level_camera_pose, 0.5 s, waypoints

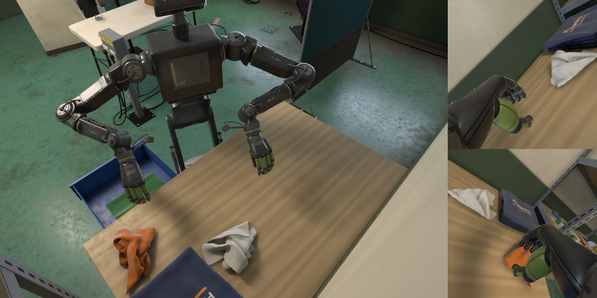R -338 883 550, 10 97 -22, 40 -24 -88, 40, tips 15 20 124, 21 75 125, 4 74 125, -13 75 122, -28 77 109. L 95 884 657, 10 96 -28, -31 29 91, 39, tips 15 -19 124, 21 -74 125, 4 -74 125, -12 -75 122, -28 -77 110. Base. Camera 1849, -3 76 65, 100 5 0
R416721388510597478540476412040t500500500i500500500m500500500r500500500l500500500 L524721414510596472469529591039t500500500i500500500m500500500r500500500l500500500 B500500500

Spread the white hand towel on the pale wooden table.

R415721388510597478540476412040r500501500 L524721414510596472469529591040r500499500l500499500 B561522465
